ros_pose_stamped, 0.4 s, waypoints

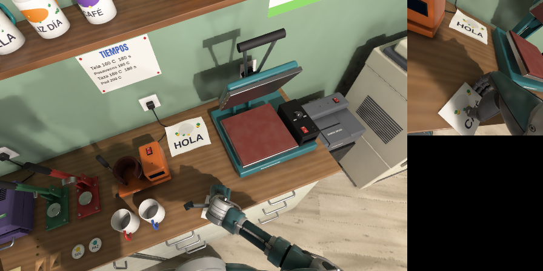R 333 -250 20, -8 13 -99, 91 -39 -12, 42, tips 15 18 125, 21 75 125, 4 75 126, -12 76 121, -28 78 110. Camera 79 -231 951, 52 -7 -85, -33 -94 -12
pose: {position: {x: 0.3325, y: -0.2495, z: 0.0196}, orientation: {x: -0.833, y: -0.548, z: -0.003, w: 0.076}}
gripper: {position: 0.0424}
thumb: {thumb_x: 0.0152, thumb_y: 0.0179, thumb_z: 0.1248}
index: {index_x: 0.0210, index_y: 0.0753, index_z: 0.1249}
middle: {middle_x: 0.0044, middle_y: 0.0753, middle_z: 0.1255}
ring: {ring_x: -0.0124, ring_y: 0.0756, ring_z: 0.1214}
little: {little_x: -0.0278, little_y: 0.0781, little_z: 0.1096}

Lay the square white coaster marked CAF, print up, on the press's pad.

pose: {position: {x: 0.3211, y: -0.2463, z: 0.0194}, orientation: {x: -0.832, y: -0.549, z: -0.002, w: 0.078}}
gripper: {position: 0.0422}
thumb: {thumb_x: 0.0150, thumb_y: 0.0180, thumb_z: 0.1248}
index: {index_x: 0.0210, index_y: 0.0754, index_z: 0.1249}
middle: {middle_x: 0.0044, middle_y: 0.0756, middle_z: 0.1256}
ring: {ring_x: -0.0123, ring_y: 0.0751, ring_z: 0.1215}
